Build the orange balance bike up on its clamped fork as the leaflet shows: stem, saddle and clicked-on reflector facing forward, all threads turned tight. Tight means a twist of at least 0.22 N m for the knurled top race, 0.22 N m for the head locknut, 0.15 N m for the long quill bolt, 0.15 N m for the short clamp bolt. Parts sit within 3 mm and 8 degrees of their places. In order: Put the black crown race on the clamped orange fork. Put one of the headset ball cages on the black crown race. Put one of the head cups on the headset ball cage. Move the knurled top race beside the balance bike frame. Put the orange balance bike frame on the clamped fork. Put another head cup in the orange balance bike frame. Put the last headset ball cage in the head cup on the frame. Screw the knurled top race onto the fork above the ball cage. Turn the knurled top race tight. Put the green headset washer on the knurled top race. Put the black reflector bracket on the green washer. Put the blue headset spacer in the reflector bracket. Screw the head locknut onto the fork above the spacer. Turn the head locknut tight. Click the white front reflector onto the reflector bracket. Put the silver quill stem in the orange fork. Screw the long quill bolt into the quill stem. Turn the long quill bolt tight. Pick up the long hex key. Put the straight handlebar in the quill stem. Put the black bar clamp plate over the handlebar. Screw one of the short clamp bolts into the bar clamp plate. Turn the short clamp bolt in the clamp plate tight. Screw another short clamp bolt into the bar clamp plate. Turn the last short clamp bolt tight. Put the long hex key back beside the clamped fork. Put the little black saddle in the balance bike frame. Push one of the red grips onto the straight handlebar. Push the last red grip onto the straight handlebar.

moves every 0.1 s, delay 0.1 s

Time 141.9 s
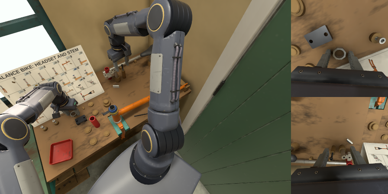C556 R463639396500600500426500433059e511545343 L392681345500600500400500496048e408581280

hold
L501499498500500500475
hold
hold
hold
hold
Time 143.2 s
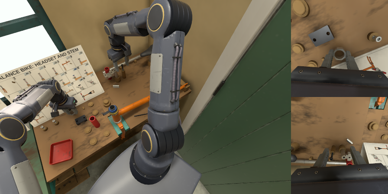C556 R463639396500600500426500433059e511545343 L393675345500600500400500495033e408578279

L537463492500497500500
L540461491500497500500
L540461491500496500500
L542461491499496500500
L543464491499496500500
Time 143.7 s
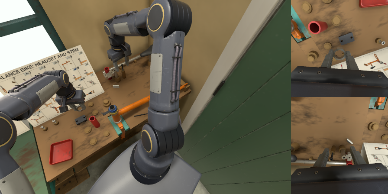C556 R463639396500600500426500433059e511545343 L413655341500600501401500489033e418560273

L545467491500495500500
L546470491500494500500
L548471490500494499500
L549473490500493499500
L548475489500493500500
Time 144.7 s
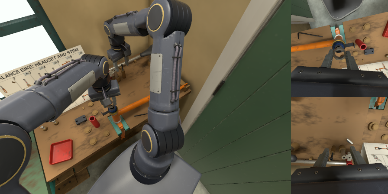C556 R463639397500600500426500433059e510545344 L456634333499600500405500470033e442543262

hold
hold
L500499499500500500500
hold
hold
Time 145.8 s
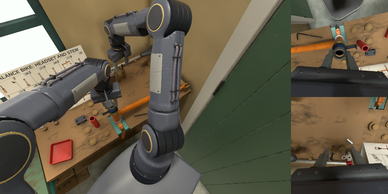C556 R463639396500600500426500433059e510545343 L457636333500600500405500470033e442544263

L500504498
L500504499
L500504499
L500503499
hold
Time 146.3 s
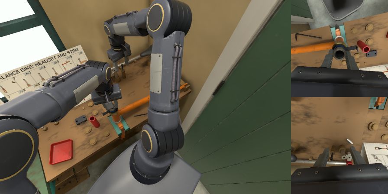C556 R463639396500600500426500433059e510545343 L457639333500600500405500470033e442545264

hold
L500500499500520500500
L500500499500540500500
L500500499500548500500
L499500499500549500500
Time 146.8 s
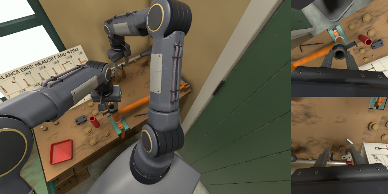C556 R463639397500600500426500433059e510545344 L457639333500600500400500499033e440546265

L499500499500550500500
L499500499500549500500
L499500499500549500500
L499500499500549500500
L499500499500549500500
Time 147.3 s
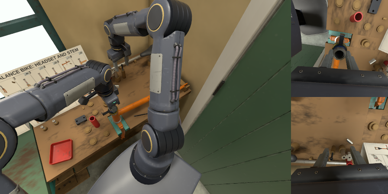C556 R463639397500600500426500433059e510545344 L457639333500600500438500579033e431548266

L499500500500549500500
L499500500500550500500
L499500500500549500500
L499500500500549500500
L499500500500549500500
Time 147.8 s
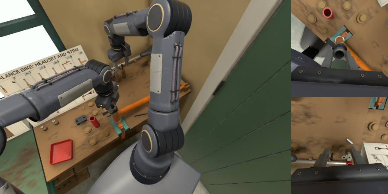C556 R463639397500600500426500433059e510545344 L457639333500600500526500597033e423552268

L499500500500550500500
L499500500500549500500
L499500501500550500500
L499500501500546500511
L499500501500528500500
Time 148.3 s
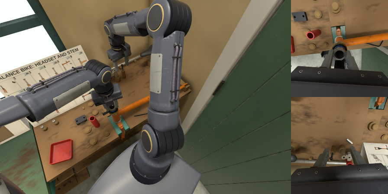C556 R463639397500600500426500433059e510545344 L457639333500600500596500529033e417557270

L499500501500510500500
hold
L501499498500496500500
L501498497500478500500
L501498497500458500500
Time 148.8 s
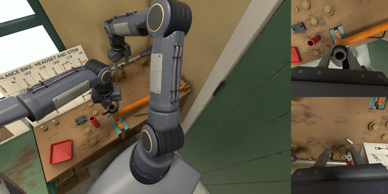C556 R463639396500600500426500433059e510545343 L457640333500600500598500519044e415559270

L500499498500449500500
L500499499501448500500
L500499499500447500500
L501499499500448500500
L500499499500447500500
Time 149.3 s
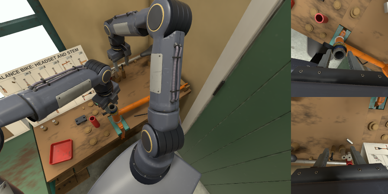C556 R463639396500600500426500433059e510545343 L457639333500600500552500586044e421554268

L500499498500447500500
L500499498500447500500
L500499499500447500500
L500499499500447500500
L500499499500447500500
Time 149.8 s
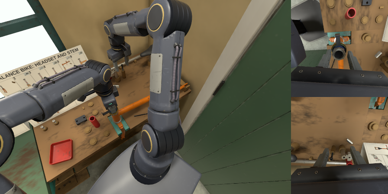C556 R463639396500600500426500433059e510545343 L457639333500600500457500590044e429549267

L501499498500447500500
L500499498500447500500
L500499499500448500500
L500499499500448500500
L500499499500447500500
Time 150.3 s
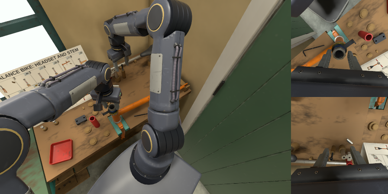C556 R463639396500600500426500433059e510545343 L457639333500600500400500504044e438546265

L500499498500448500500
L500500498500448500500
L501500498500448500500
L500499499500447500500
L500499499500448500500
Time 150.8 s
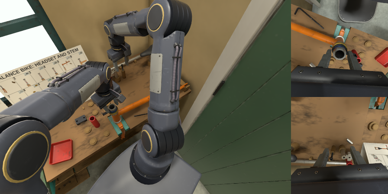C556 R463639396500600500426500433059e510545343 L457639333500600500441500419044e448544264

L500499499500448500500
L500500499500447500500
L500500498500448500500
L500499498500448500500
L500499498500448500500
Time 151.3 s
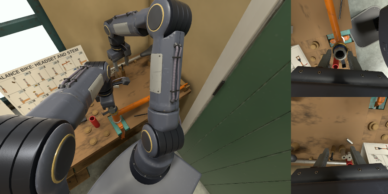C556 R463639396500600500426500433059e510545343 L457639333500600500535500406044e458545263

L501499499500452500479
L501500499500470500500
L500499499
L499499498500499501500
hold
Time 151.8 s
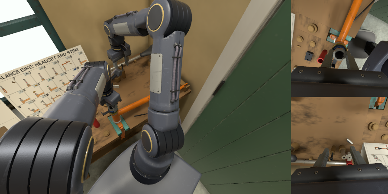C556 R463639396500600500426500433059e510545344 L457639333501600500579499439034e464546263

L499499499
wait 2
L499499499501522500500
L499499499501544500500
L499499499501553500500
L498499499501552500500
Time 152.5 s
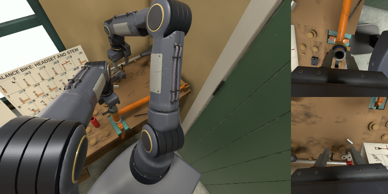C556 R463639396500600500426500433059e510545344 L457639333500600500564499423033e461546263

L498499499501554500500
L498499500501554500500
L498499500501554500500
L498499500501553500500
L498499500501554500500
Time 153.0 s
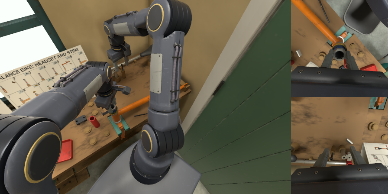C556 R463639397500600500426500433059e510545344 L457639333500600499464499407033e451544264

L498499501501554500500
L499499501501554500500
L499499501501554499500e484503503
L499499501500553499500
L499499501501553499500
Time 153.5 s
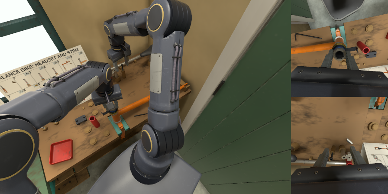C556 R463639397500600500426500433059e510546344 L457639333500600500402500478033e442545265

L499499501501553499500
L500499501501554499500
L500499501501553499500
L500499501501554499500
L500499501500554499500
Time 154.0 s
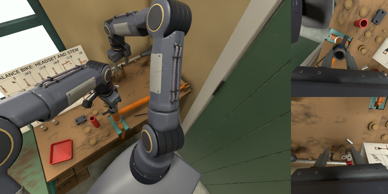C556 R463639397500600500426500433059e510546344 L457639333500600500421500561033e433548266

L500499501500554499500
L501499500500554499500
L501499500500554499500
L501499500500554499500
L501499500500553499500
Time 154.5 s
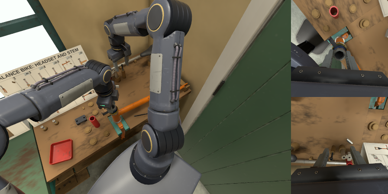C556 R463639397500600500426500433059e510545344 L457640333500600500517500598033e425552268

L501499500500553499500
L500499499500554500500
L500499499500555500500
L500499499500549500511
L500499499500530500500
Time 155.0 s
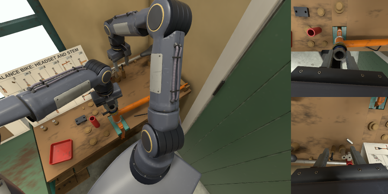C556 R463639396500600500426500433059e510545343 L457640333500600500592500539033e417557270

L500499499500511500500
hold
hold
hold
L501499498500496500500
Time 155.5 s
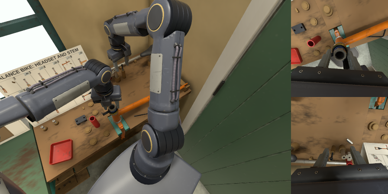C556 R463639396500600500426500433059e510545343 L457639333500600500599500512044e416559270

L500499498500478500500
L500499498500458500500
L500500499500448500500
L500499499501447500500
L500499499501448500500
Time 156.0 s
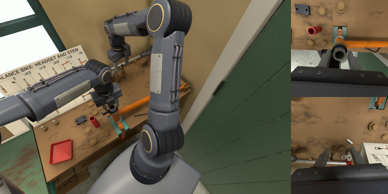C556 R463639396500600500426500433059e510545343 L457640333500600500580500560044e419556269

L501499498500448500500
L500499499500447500500
L500499499500448500500
L500499499500447500500
L500499499500448500500
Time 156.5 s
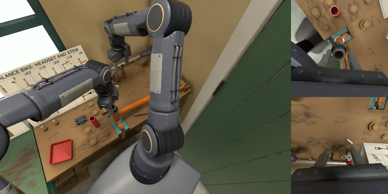C556 R463639396500600500426500433059e510545343 L457640333500600500494500600044e427550267

L500499498500448500500
L500499498500448500500
L500499499500448500500
L500499499500448500500
L501499498500448500500
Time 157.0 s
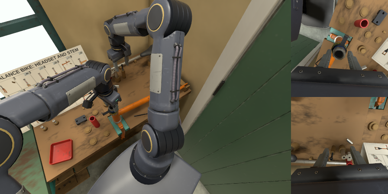C556 R463639396500600500426500433059e510545343 L457639333500600500419500559044e435547266

L501500498500447500500
L500500499500447500500
L499499499500447500500
L500499499500448500500
L500499498500448500500
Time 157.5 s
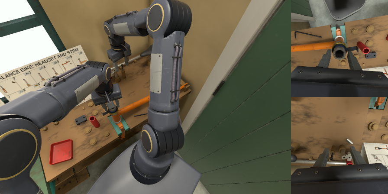C556 R463639396500600500426500433059e510545343 L457640333500600500410500457044e444545264

L500499498500448500500
L501499498500448500500
L501500499500448500500
L500500499500447500500
L500500499500447500500
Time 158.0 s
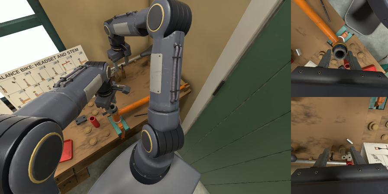C556 R463639396500600500426500433059e510545343 L457639333500600500486500401044e454545263

L500499498500448501500
L500499498500448501500
L500499499500452500500
L500499499500469500500
L500499499501489500500
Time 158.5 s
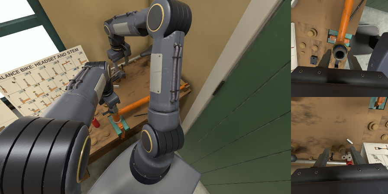C556 R463639396500600500426500433059e510545344 L457639333500600500573500432044e464546263

L500500498
L500500498500500500479
hold
L500499499
hold
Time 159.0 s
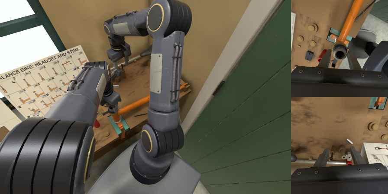C556 R463639396500600500426500433059e510545344 L457640333500600500580500440044e465546263

hold
hold
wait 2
L499499500501522500500
L499499500501544500500
L499499500501552500500
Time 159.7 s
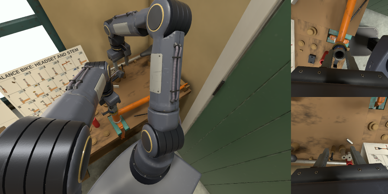C556 R463639397500600500426500433059e510545344 L457640333500600500565499424033e463546263

L499499500501553500500
L499499500501554500500
L499499500501554500500
L499499500501553500500
L499499500501554500500
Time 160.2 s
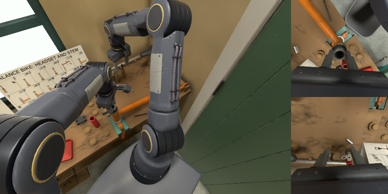C556 R463639397500600500426500433059e510545344 L457640333500600500473499404033e453545264

L499499500501554500500
L499499500500554499500
L499499500500554499500
L499499500501553500500
L499499500501553500500
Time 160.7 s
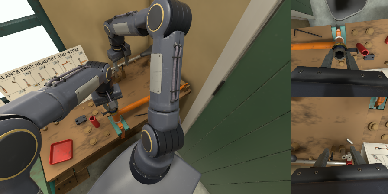C556 R463639397500600500426500433059e510545344 L457640333500600499405500469033e443545265

L499499500501553499500
L499499500500553499500
L500499500500553499500
L500499500501553499500
L500499500500553499500
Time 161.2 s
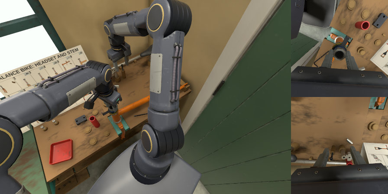C556 R463639397500600500426500433059e510545344 L457640333500600500422500562033e434547266

L500499500500553500500
L500499500500554499500
L500499500500553499500
L500499500500553500500
L500499500500554500500
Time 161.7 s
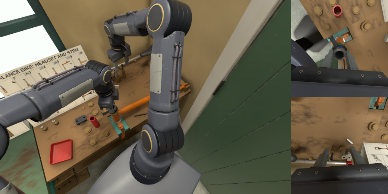C556 R463639397500600500426500433059e510545344 L457640333500600500508500600033e425551268

L500499500500553500500
L500499500500554500500
L500499500500553500500
L500499500500553500500
L500499500500550500511
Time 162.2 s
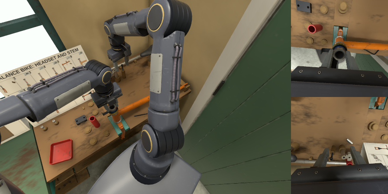C556 R463639397500600500426500433059e510545344 L457640333500600500582500558033e418556270

L500499500500532500500
hold
hold
hold
L500499498
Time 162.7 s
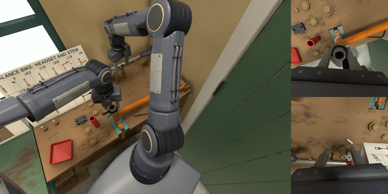C556 R463639396500600500426500433059e510545343 L457640333500600500599500514044e415559270

L500499498500497500500
L500499498500479500500
L500499498500459500500
L500499498500449500500
L500499499500447500500
